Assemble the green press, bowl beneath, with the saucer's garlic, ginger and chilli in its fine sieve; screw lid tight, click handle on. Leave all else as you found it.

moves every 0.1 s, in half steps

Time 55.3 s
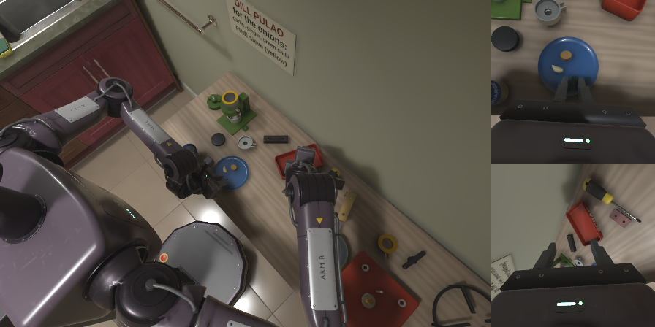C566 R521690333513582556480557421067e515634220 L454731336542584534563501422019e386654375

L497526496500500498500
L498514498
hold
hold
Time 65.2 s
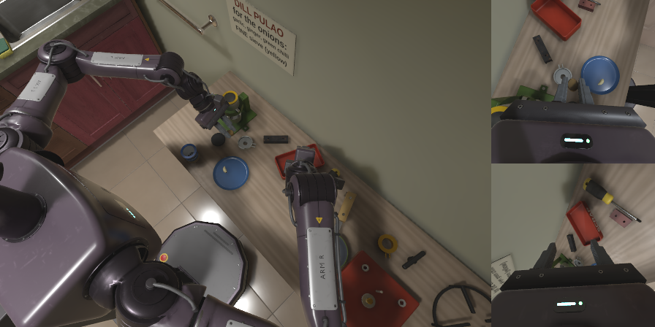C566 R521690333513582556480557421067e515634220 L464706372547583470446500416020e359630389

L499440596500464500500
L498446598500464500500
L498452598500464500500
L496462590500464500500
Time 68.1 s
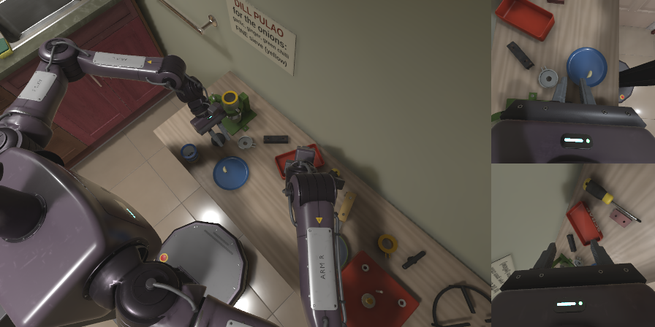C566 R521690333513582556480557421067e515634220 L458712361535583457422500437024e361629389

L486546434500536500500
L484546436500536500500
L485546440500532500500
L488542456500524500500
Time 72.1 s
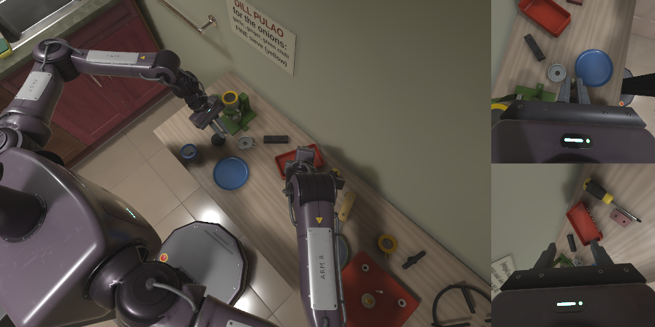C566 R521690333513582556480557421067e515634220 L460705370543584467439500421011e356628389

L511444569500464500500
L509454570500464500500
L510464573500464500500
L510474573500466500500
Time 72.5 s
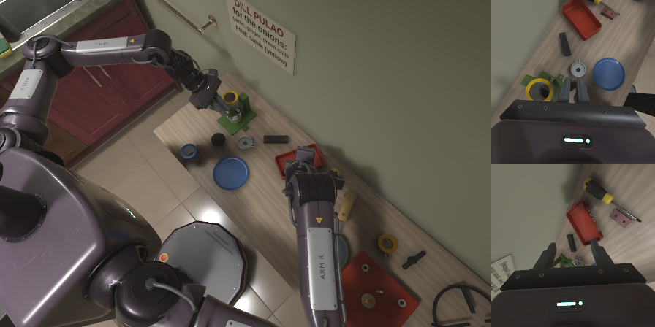C566 R521689333513582556480557421067e515634220 L462695386550584479463500407011e354625389

L508490574500468500500
L507504568502470500500
L505516550502478500500
L504524530500488500500
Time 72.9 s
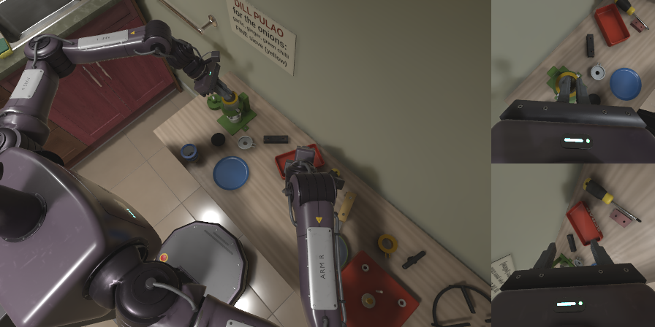C566 R521690334513582556480557421067e515634220 L464695400553584491483500401011e355626389

L501528514500494500500
L498524502
L496514499
hold
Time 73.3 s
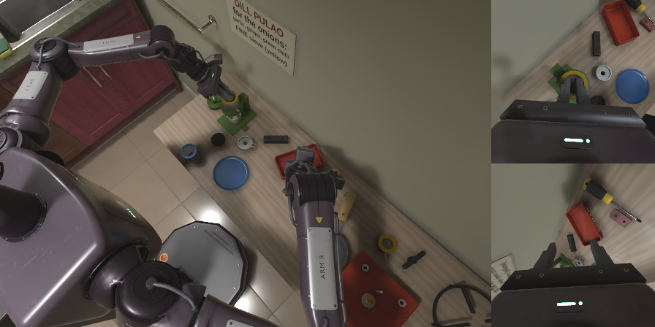C566 R521690333513582556480557421067e515634220 L465700402553584492486500401011e356628389

hold
L497498496
L497498496500500498504
L498498498
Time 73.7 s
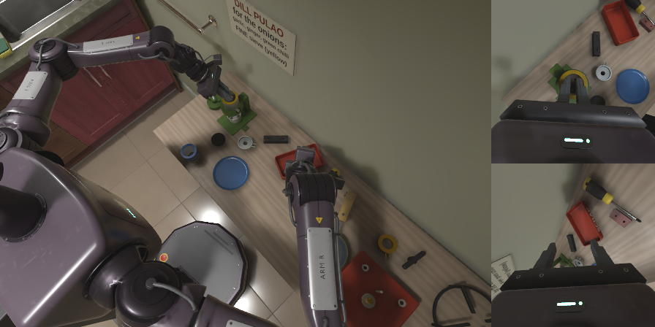C566 R521690333513582556480557421067e515634220 L465700402554584492486500401011e355628389

hold
hold
hold
hold
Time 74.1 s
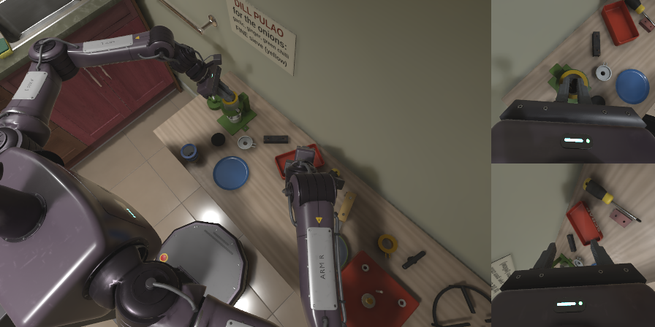C566 R521690333513582556480557421067e515634220 L465700402554584492486500401015e355628389

L498498498500498502500
L498490500500492502500
L498482500501484504500
L493476505501474508500
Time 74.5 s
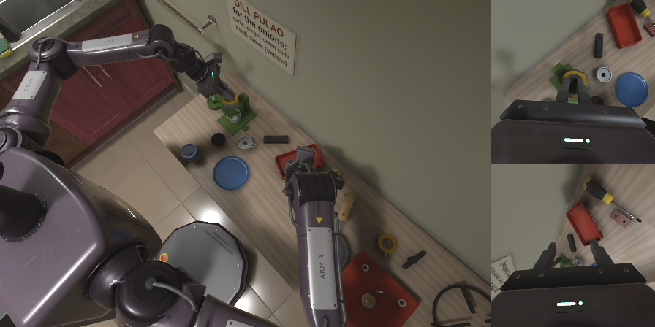C566 R521690334513582556480557421067e515634220 L464698403552585497495500400015e355627389

L490474510502468510540
L481484520500464510540
L474496525498464509540e506490501
L471500530498464509540e506486501
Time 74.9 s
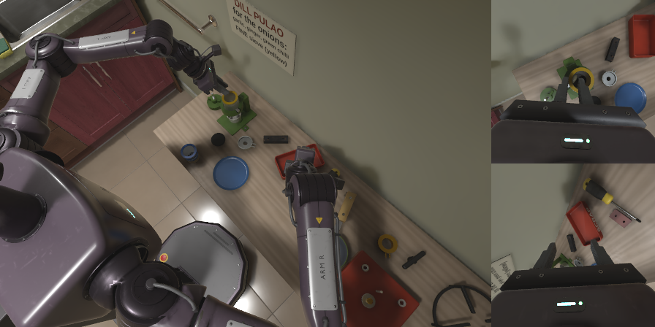C566 R521690333513582556480557421067e515634220 L460695408545589510522500403026e356625389

L469498530498464511540e510494500
L469496528498464511540e512498500
L469500528496464511539e518494501
L471498528496464509500
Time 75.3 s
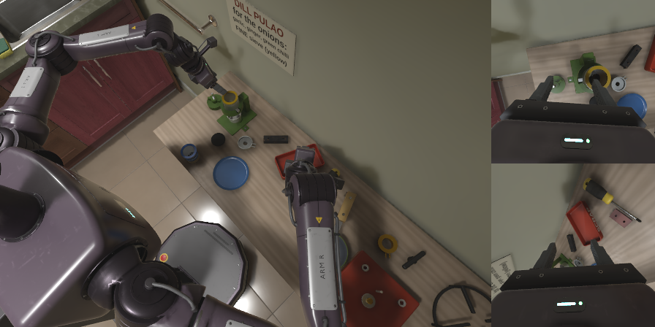C566 R521690333513582556480557420067e515634220 L454695415534592519548500413084e357623389

L471498528496464509500
L472498526495464507500
L473502521493464507500
L475508519493464507500
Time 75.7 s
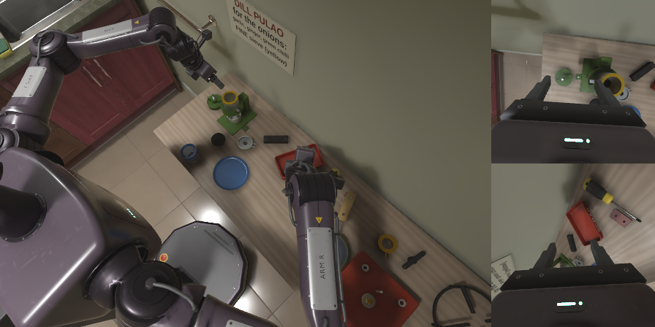C566 R521689333513582556480557421067e515634220 L448696420522595522571500430087e360622389

L479512516493464507500
L480514512491466508500
L481516510491466506500e534490498
L485520509493464505500e536484497
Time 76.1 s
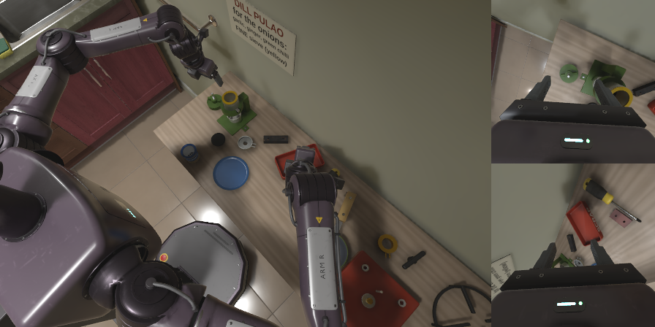C566 R521690334513582556480557421067e515634220 L445699423511597520587500451087e366622389

Re501502508 L487522506492464503500e536490495
L488526502491464504500e538502495
L490528502491464504500e539506493
L490532500491464504500e539508493
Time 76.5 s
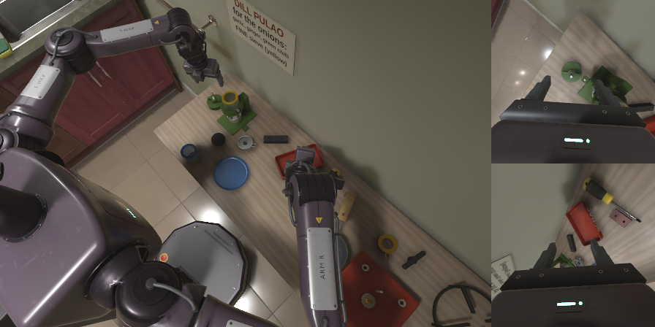C566 R521690333513582556480557421067e515634220 L443706424503599515597500478087e372621388

Re501500508 L494532499490464502500e537510489
L495534497490464500500e537510491
L495536495490466500500e534506488
L495536495492466499500e535508489
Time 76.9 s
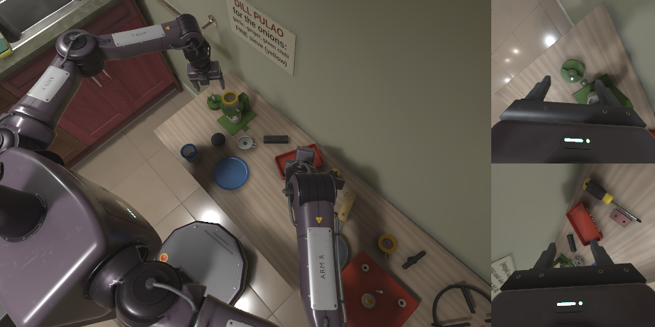C566 R521690333513582556480557421067e515634220 L442714424499600508600500505087e379623386

L497534496492464499500
L497538496491466498500
L497540494491470498500
L497534496493480497500
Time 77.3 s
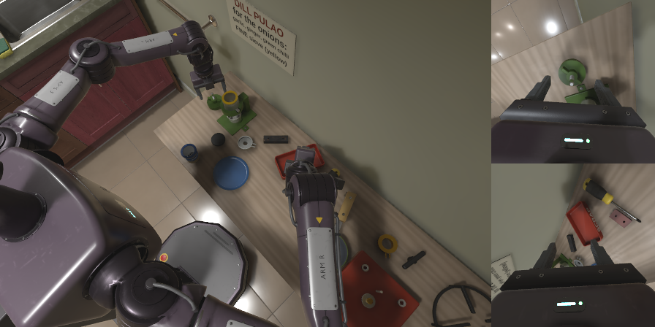C566 R521690333513582556480557421067e515633220 L443722423499600501596500529087e384628384

L497528496498488498500
L496516499
hold
L495498497500500500500
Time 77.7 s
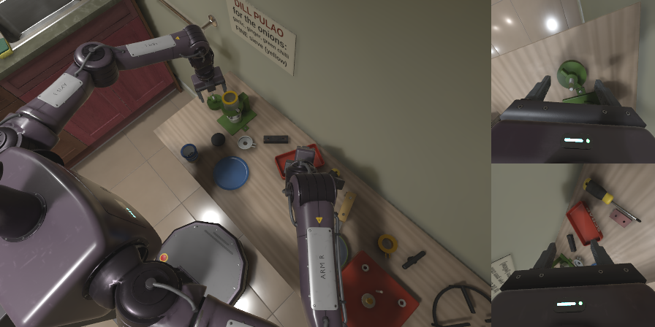C566 R521690333513582556480557421067e515633220 L443726423500600500595500533087e385630383

hold
L496500499
L496512499
L495524497
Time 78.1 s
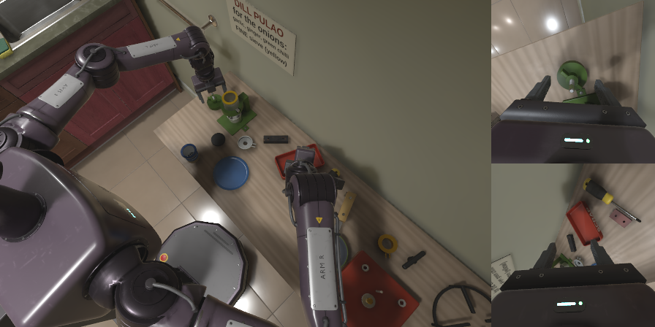C566 R521690333513582556480557421067e515633220 L442728423500600500595500533087e386631383

L495534497
L493538497
L493530497
L495520497
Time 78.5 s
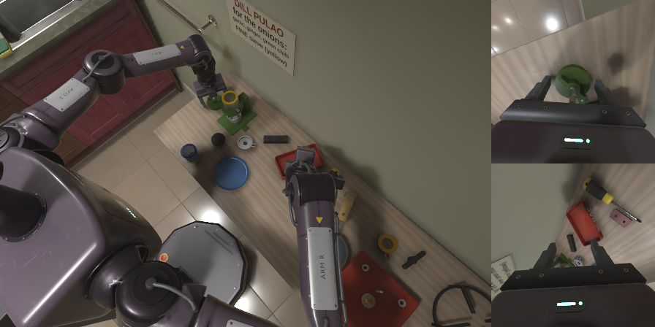C566 R521690333513582556480557421067e515633220 L442735423499600500595501533087e388635381

hold
hold
L496498499500500498470
hold
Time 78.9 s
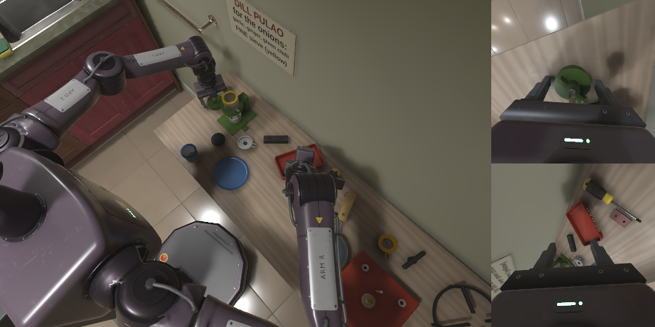C566 R521689333513582556480557421067e515633220 L442736423500600500595500532087e388636381

L495500497500500500500
hold
L495498497
hold
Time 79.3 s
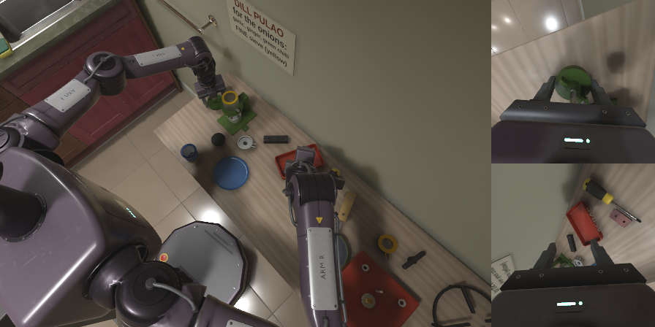C566 R521690333513582556480557421067e515633220 L442736423500600500595500532067e388636381

hold
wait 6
L495498495
hold
hold
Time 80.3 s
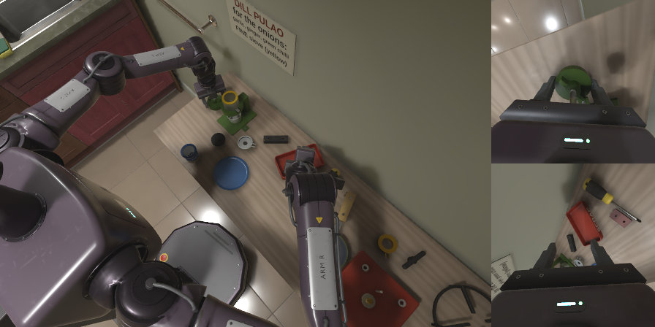C566 R521690333513582556480557421067e515633220 L442736423500600500595500533067e388636381

L495496497
L495494497500498500500
L496476499500492500500
L497454496500484500500
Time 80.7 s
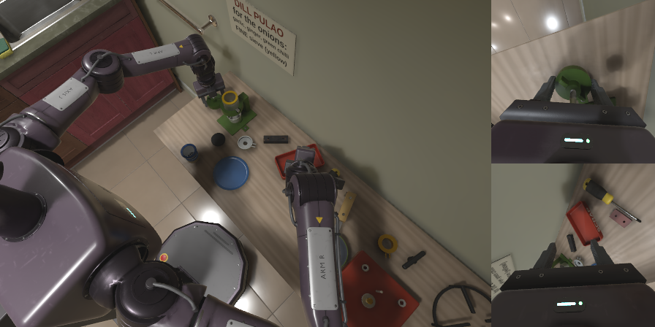C566 R521690333513582556480557421067e515633220 L442733423500600500593500537067e387635382

L497430496500474500500
L497414494500466500500e486456513
L504410489500464500500e496444509
L513412481500464500500e507442505
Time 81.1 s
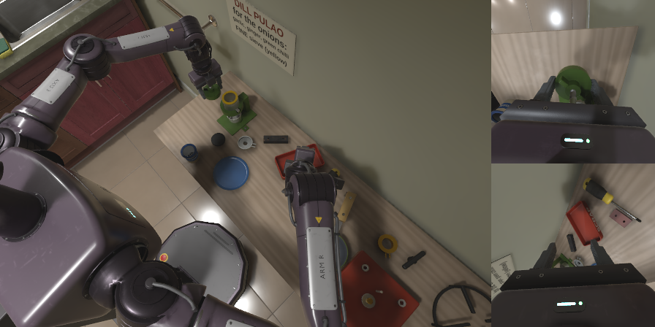C566 R521690333513582556480557421067e515634220 L443715422500600501581500559067e382625385

L522418474498464500500e517442495
L530424466498462500500e524438489
L539434458500462500500e532446484
L544442453500464500500e537452479
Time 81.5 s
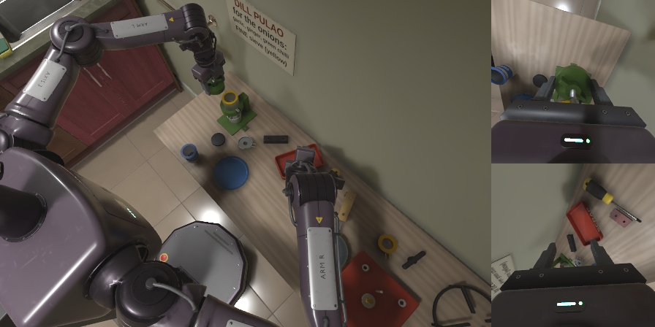C566 R521689333513582556480557421067e515634220 L451699414500600500561500579067e385612384

L545456449500464500500e546458473
L545470449500464500500e546474473
L540494454500468500500e541496478
L532512466500476498500
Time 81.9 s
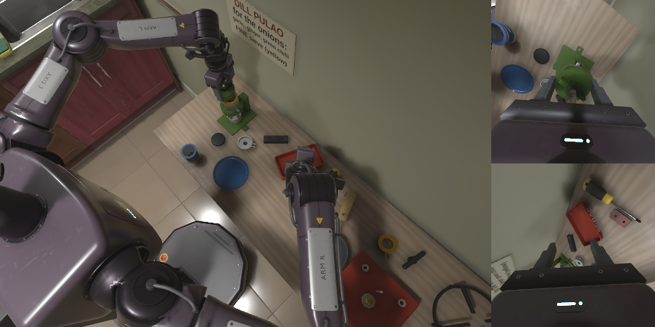C566 R521689333513582556480558421067e515634220 L461695404499600500539500592067e392605379

L517520481498486498500
L503520493
L496516499
L496514499
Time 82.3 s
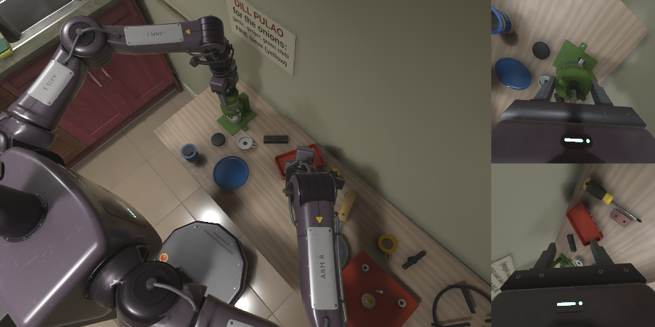C566 R521690334513582556480557421067e515634220 L463699402500600499535501594067e395608378

L495512497502500500500
L496510499
L496506499
hold
hold
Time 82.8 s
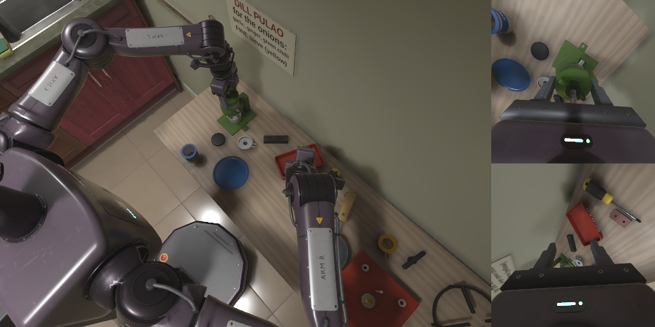C566 R521689333513582556480558421067e515634220 L463701402500600500535500594067e395609379

hold
L496502499500542500500
L496502499500584500500
L496502499500598500500
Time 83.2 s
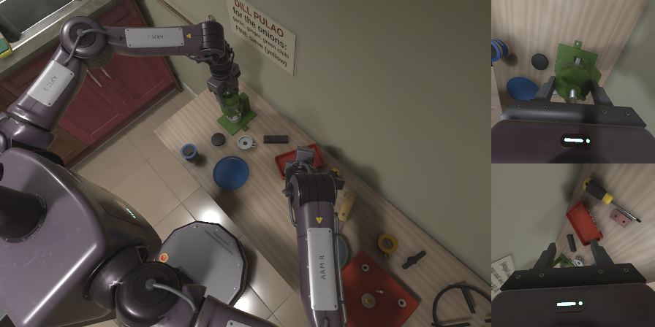C566 R521690333513582556480557421067e515634220 L463701402500600500569500572067e395608378

L496502499500600500500
L496502499500600500500
L496502499500600500500e511500494
L496502499500598500500
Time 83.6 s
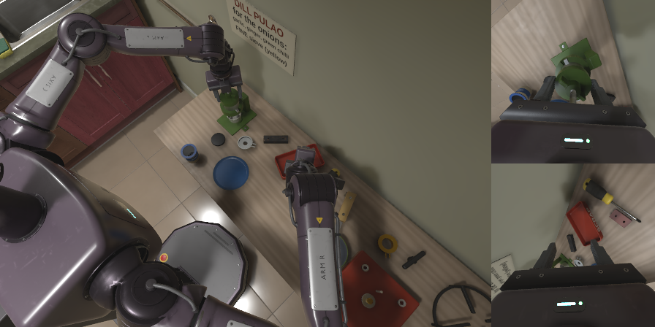C566 R521689333513582556480558421067e515634220 L463701402500600500600500505067e396605377

L496502499500598500500e509506496
L496502499500600500500e506512499
L494502499500598500500e506510499
L494502499500598500500e508506497
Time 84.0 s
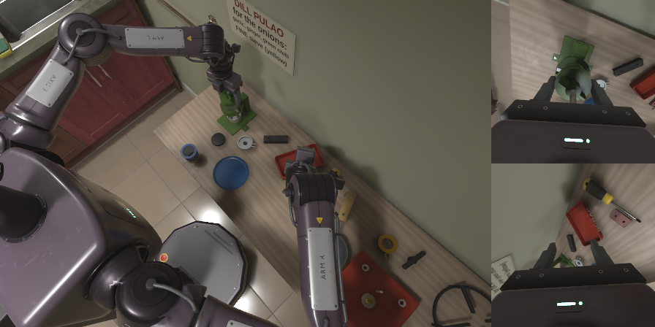C566 R521690333513582556480557421067e515634220 L463701402500600500576500435067e396605377

L494502499500598500500e508506497
L494502499500598500500e509506496
L494502499500598500500e509504496
L496502499500598500500e508506497
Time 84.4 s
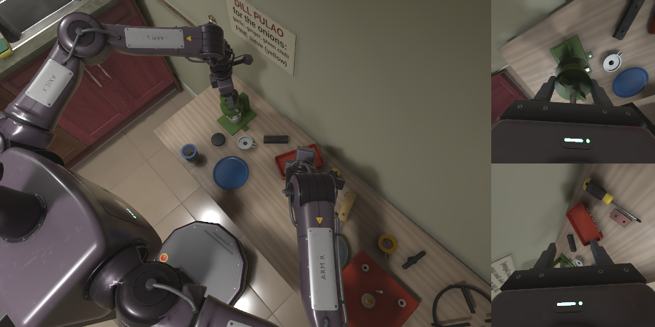C566 R521689333513582556480558421067e515634220 L463701402500600500511500401067e396604377

L496502499500600500500e509510496
L496502499500600500500e509508496
L494502499500598500500e508504497
L494502499500598500500e508504497
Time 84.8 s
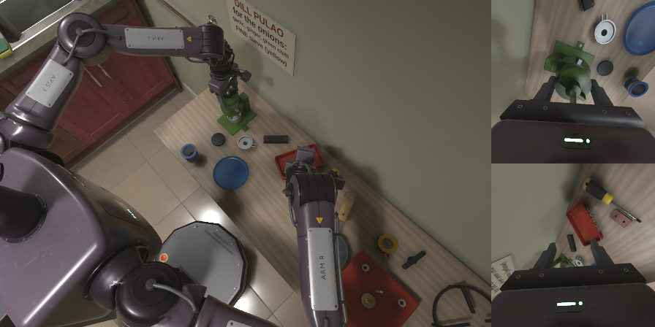C566 R521689333513582556480558421067e515634220 L463701402500600500439500421067e396605377

L496502499500592500500
L496502499500556500500
L496502499500520500500
hold
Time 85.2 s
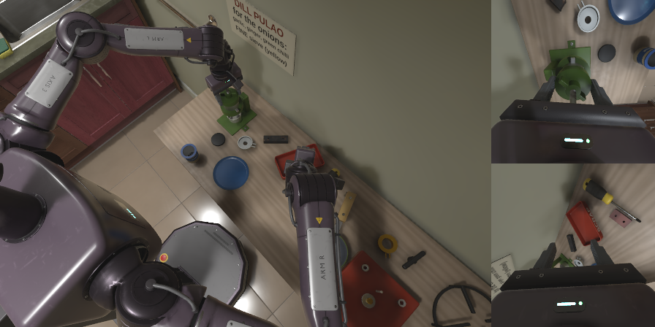C566 R521690333513582556480558421067e515634220 L463701402500600500415500447067e397603376

hold
L496498499500500500500
hold
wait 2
L498498498500500500510
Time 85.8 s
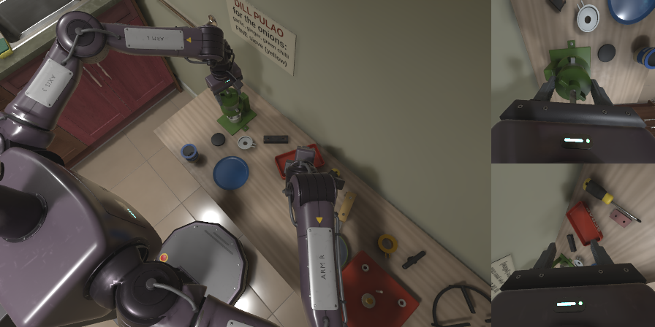C566 R521690333513582556480557421067e515634220 L463701402500600500415500447067e396603376

L498498498500500500507
hold
hold
hold
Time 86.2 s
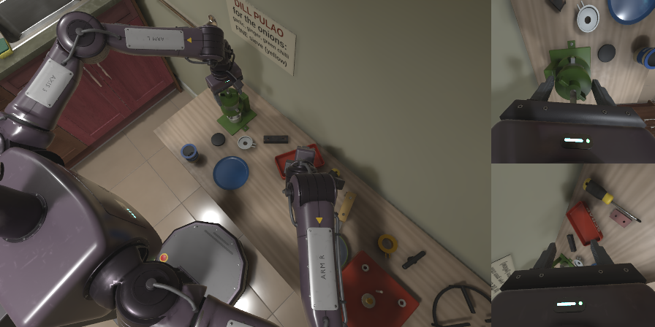C566 R521689333513582556480557421067e515634220 L463701402500600500415500447074e397603376

hold
L496500499500496500500
L496500499500462500500
L494502499500420500500
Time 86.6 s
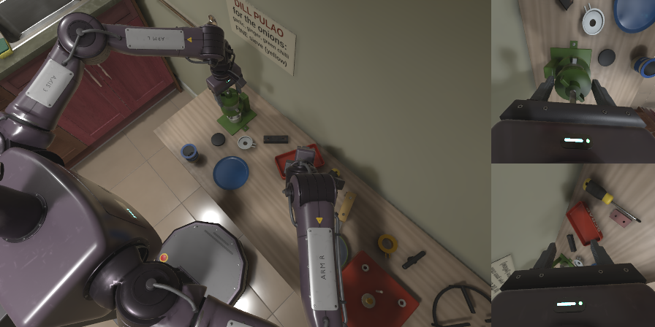C566 R521690333513582556480557421067e515634220 L463701402500600500428500431074e397604376

L494502501500400500500
L496500501500394500500
L496500499500394500500
L496500499500396500500
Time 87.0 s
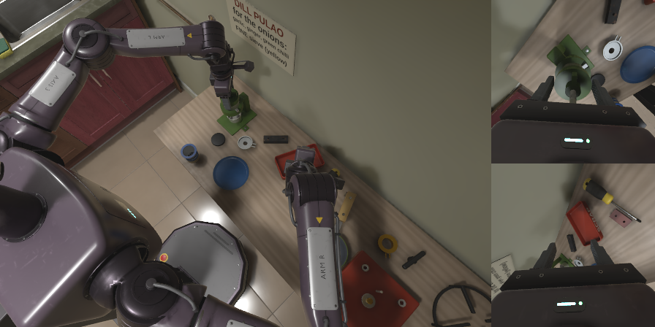C566 R521690333513582556480557421067e515634220 L463702402500600500500500400074e395610378

L496498499502396500500e506516499
L496498499502394500500e508506497
L496498499500394500500e506502497
L496500499500396500500e511502494
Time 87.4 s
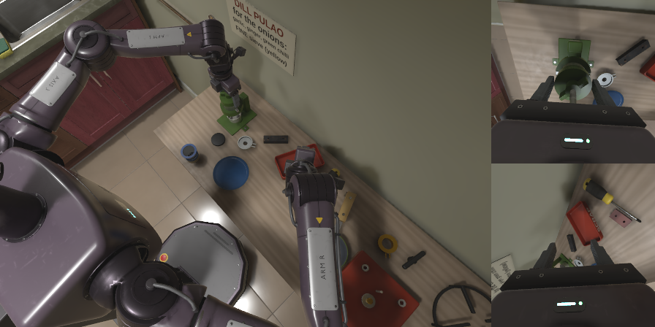C566 R521689333513582556480558421067e515634220 L463702402500600500572500431074e395611379

L496500499500396500500e511502494
L498498498500394500500
L496498499500394500500e506504497
L494500499500394500500e509498494
